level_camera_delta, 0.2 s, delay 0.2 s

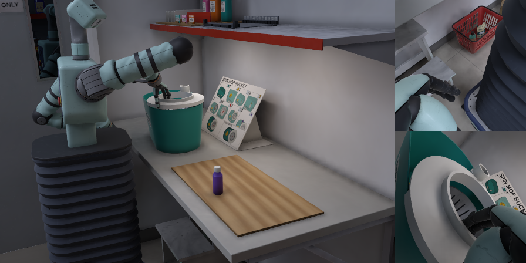R -170 411 1767, 5 100 1, 50 -3 87, 48, tips 13 9 104, 20 69 105, 5 69 105. L -474 731 1894, -39 77 -51, -87 -49 -7, 81, tips 13 10 103, 18 -89 104, 3 -90 105. Base. Camera 1501, -1 29 96, 100 5 0

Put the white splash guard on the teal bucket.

R500510500500500500485t502528494i498486498m500485497 L500500500 B500500500
